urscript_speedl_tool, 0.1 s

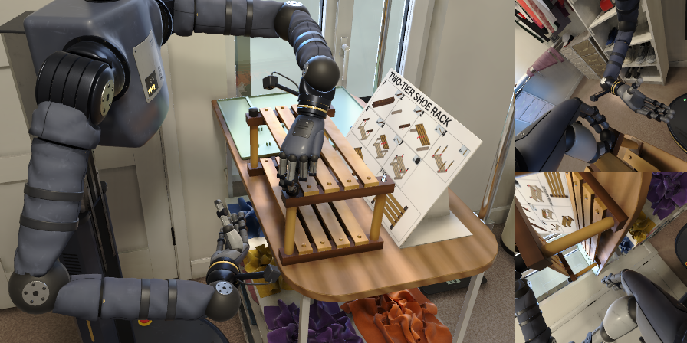R -65 677 883, -20 -56 80, 32 74 60, 96, tips 15 -12 123, 21 106 124, 4 106 125, -13 107 122, -28 104 102. L 67 593 873, 0 100 0, 40 0 92, 17, tips 15 -31 125, 24 -63 126, 6 -63 126, -10 -40 66, -21 -39 59. Base. Camera 806, 0 55 84, 100 1 0

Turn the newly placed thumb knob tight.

speedl(in_tool([0.000, 0.000, 0.000, 0.00, 0.00, 0.00]), a=5) # right
rq_move(0) # right
set_thumb([0.000, 0.000, 0.000]) # right
set_index([0.000, 0.000, 0.000]) # right
set_middle([0.000, 0.000, 0.000]) # right
set_ring([0.000, 0.000, 0.000]) # right
set_little([0.000, 0.000, 0.000]) # right
speedl(in_tool([0.006, -0.002, 0.001, -0.04, -0.06, 1.96]), a=5) # left
rq_move(204) # left
set_thumb([0.000, 0.000, 0.000]) # left
set_index([-0.010, -0.004, -0.010]) # left
set_middle([0.000, 0.000, 0.000]) # left
set_ring([0.000, 0.000, 0.000]) # left
set_little([0.000, 0.000, 0.000]) # left
set_base([0.000, 0.000, 0.00])
